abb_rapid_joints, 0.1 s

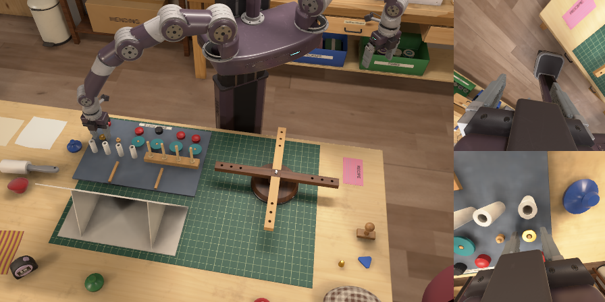R joints 102 80 18 45 0 37 -68, -47 -676 33, 0 1 -100, -57 -82 -1, 45. L joints 35 7 20 126 0 26 -35, 284 343 314, 0 0 -100, 0 -100 0, 94. Torso joints 943. Base. Camera 1168 -665 1311, -57 25 -78, 42 91 -1
T_ROB_R: MoveAbsJ [102.4,80.0,18.4,44.6,0.2,37.4,-68.0], vmax, fine, tool0;
T_ROB_R: g_MoveTo 44.6;
T_ROB_L: MoveAbsJ [34.8,7.1,20.5,126.5,0.0,26.0,-34.8], vmax, fine, tool0;
T_ROB_L: g_MoveTo 94.0;
Set_torso [942.5];
Set_base [0.0,0.0,0.0];

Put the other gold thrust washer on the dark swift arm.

T_ROB_R: MoveAbsJ [102.4,80.1,18.5,44.6,0.1,37.0,-67.9], vmax, fine, tool0;
T_ROB_R: g_MoveTo 37.6;
Set_base [0.2,0.2,0.0];
